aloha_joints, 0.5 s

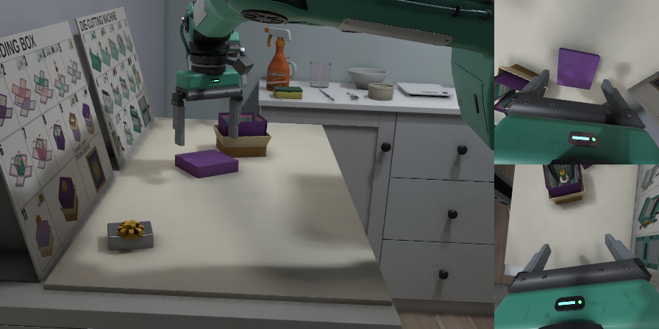R joints 82 54 -80 78 -62 90 -87, 632 -333 961, -19 51 -84, 94 35 0, 110. L joints 99 13 -106 86 100 -76 23, 599 -19 915, 0 0 -100, 75 66 0, 106. Torso joints 596. Camera 398 1105 1213, 10 -95 -30, -99 -12 4
[1.722, 0.221, -1.855, 1.507, 1.738, -1.328, 0.394, 0.96, 1.437, 0.948, -1.402, 1.355, -1.086, 1.576, -1.517, 1.00, 0.596]

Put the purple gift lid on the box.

[1.673, 0.217, -1.873, 1.500, 1.693, -1.289, 0.400, 0.96, 1.437, 0.948, -1.402, 1.355, -1.086, 1.576, -1.516, 1.00, 0.596]
